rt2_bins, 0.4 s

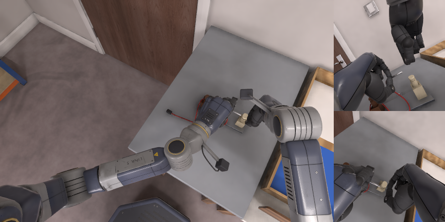R 590 -59 864, -17 22 -96, 98 3 -17, 0, tips 18 39 105, 19 51 107, 7 44 72, -10 40 64, -21 39 58. L 592 1 857, 67 -19 -71, -73 -1 -68, 0, tips 18 -38 106, 19 -51 108, 7 -43 66, -9 -40 58, -21 -40 53. Base. Camera 265 -7 1493, 31 25 -92, 55 -84 -4

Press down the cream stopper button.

0 135 124 123 157 128 115 255 129 130 127 128 126 127 128 128 126 128 128 126 128 128 127 133 132 117 127 157 128 255 128 128 128 128 128 128 128 127 125 127 127 128 128 127 127 128 128 128
